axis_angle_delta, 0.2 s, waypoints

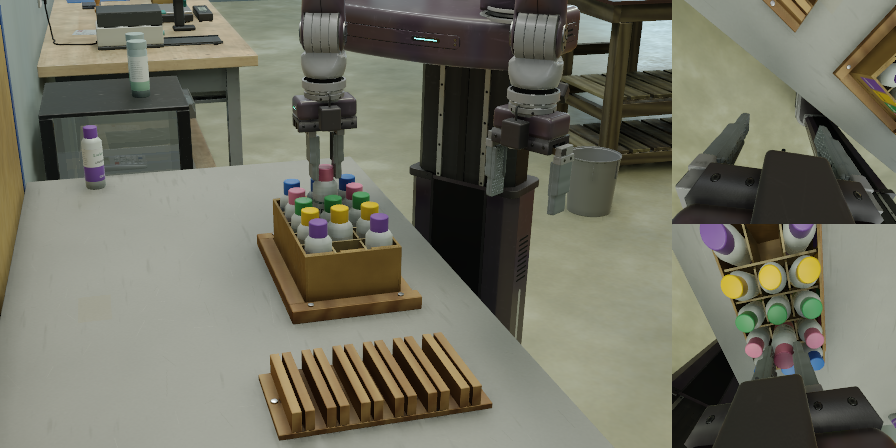R 284 -28 166, -1 0 -100, 80 -60 -1, 27. L 264 320 196, 1 0 -100, -15 -99 0, 94. Base. Camera 1350 852 625, -72 -58 -37, -63 78 0

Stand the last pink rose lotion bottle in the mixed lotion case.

right position: 0.1 0.0 -2.7; rotation: 0.57 -0.82 0.07 0.2; gripper: 0.0
left position: 0.0 0.0 0.0; rotation: 0.61 0.79 0.02 0.1
base: 0.0 0.0 0.0
